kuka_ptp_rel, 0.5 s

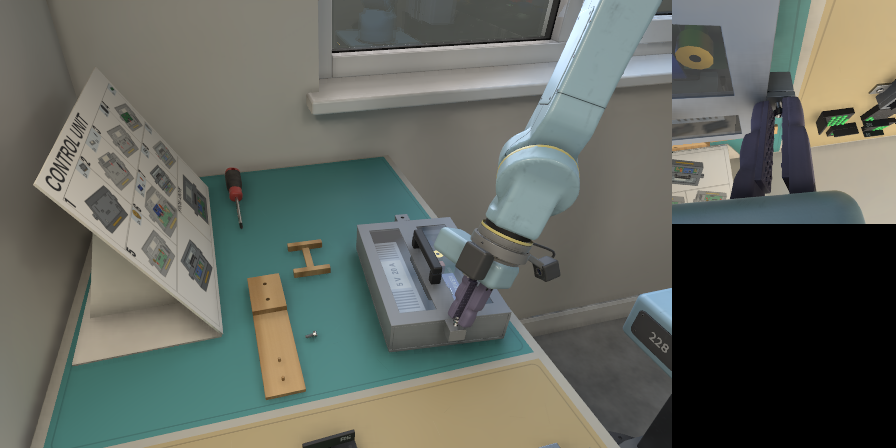R joints 48 33 33 134 6 -1 -41, 472 -99 70, 39 16 -91, -26 96 6, 7. Torso joints 515. Base. Camera 738 264 495, -21 -80 -57, -97 25 1

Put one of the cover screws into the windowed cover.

PTP_REL {A1 0.00, A2 0.02, A3 -0.03, A4 -0.04, A5 -0.02, A6 0.05, A7 -0.02}
GRIP(22.4)
